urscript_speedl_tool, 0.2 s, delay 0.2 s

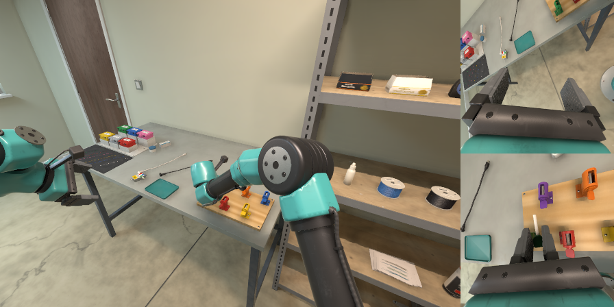R -68 546 698, 15 74 66, 90 18 -40, 19. L -414 355 453, 31 67 67, 45 52 -73, 94. Camera 677, 0 49 87, 100 0 0

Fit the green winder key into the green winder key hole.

speedl(in_tool([-0.160, -0.042, -0.037, -0.12, 0.07, 0.30]), a=5) # right
rq_move(255) # right
speedl(in_tool([0.000, 0.000, 0.000, 0.00, 0.00, 0.00]), a=5) # left
rq_move(0) # left
